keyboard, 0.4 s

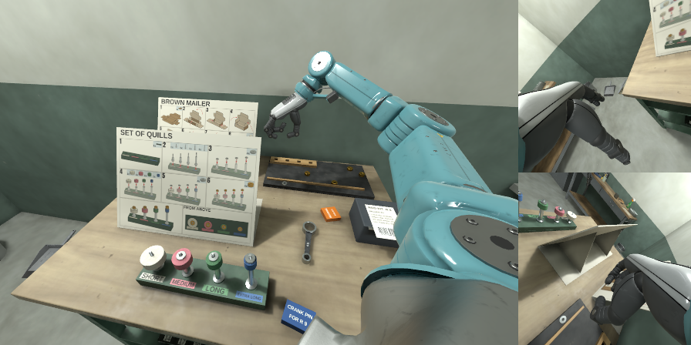R 72 280 560, 0 100 0, -99 0 -10, 17, tips 17 25 106, 17 69 108, 7 43 74. L -466 309 37, 0 100 0, 72 0 -70, 96, tips 15 12 123, 21 -106 124, 4 -106 125. Base. Head -46 36. Camera 1310, 0 59 81, 100 0 0

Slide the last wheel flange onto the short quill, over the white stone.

R> d19 f82 w11 e5
